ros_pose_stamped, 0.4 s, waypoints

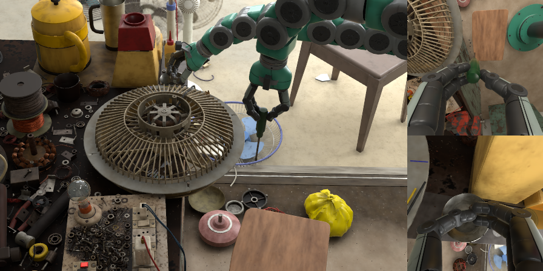R 1031 -185 42, 66 15 -73, 47 -85 25, 0, tips 0 -7 129, 12 4 131, -12 3 130. L 650 150 271, 4 0 -100, -100 -3 -4, 12, tips 0 14 145, 12 -15 146, -12 -13 146. Camera 435 1195 1163, 24 -70 -67, -94 -35 3
right_pose: {position: {x: 1.0306, y: -0.1848, z: 0.0420}, orientation: {x: 0.889, y: 0.276, z: 0.364, w: 0.029}}
right_gripper: {position: 0.0000}
right_thumb: {thumb_x: 0.0000, thumb_y: -0.0070, thumb_z: 0.1291}
right_index: {index_x: 0.0115, index_y: 0.0037, index_z: 0.1305}
right_middle: {middle_x: -0.0115, middle_y: 0.0029, middle_z: 0.1304}
left_pose: {position: {x: 0.6499, y: 0.1501, z: 0.2714}, orientation: {x: -0.717, y: 0.697, z: -0.012, w: 0.013}}
left_gripper: {position: 0.0115}
left_thumb: {thumb_x: 0.0000, thumb_y: 0.0142, thumb_z: 0.1452}
left_index: {index_x: 0.0115, index_y: -0.0154, index_z: 0.1461}
left_middle: {middle_x: -0.0115, middle_y: -0.0133, middle_z: 0.1460}

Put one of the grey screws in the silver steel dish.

right_pose: {position: {x: 1.0303, y: -0.1847, z: 0.0397}, orientation: {x: 0.889, y: 0.276, z: 0.365, w: 0.029}}
right_gripper: {position: 0.0003}
right_thumb: {thumb_x: 0.0000, thumb_y: -0.0090, thumb_z: 0.1294}
right_index: {index_x: 0.0115, index_y: 0.0058, index_z: 0.1307}
right_middle: {middle_x: -0.0115, middle_y: 0.0049, middle_z: 0.1305}
left_pose: {position: {x: 0.6499, y: 0.1501, z: 0.2715}, orientation: {x: -0.717, y: 0.697, z: -0.012, w: 0.013}}
left_gripper: {position: 0.0002}
left_thumb: {thumb_x: 0.0000, thumb_y: -0.0042, thumb_z: 0.1370}
left_index: {index_x: 0.0115, index_y: 0.0016, index_z: 0.1390}
left_middle: {middle_x: -0.0115, middle_y: -0.0012, middle_z: 0.1417}
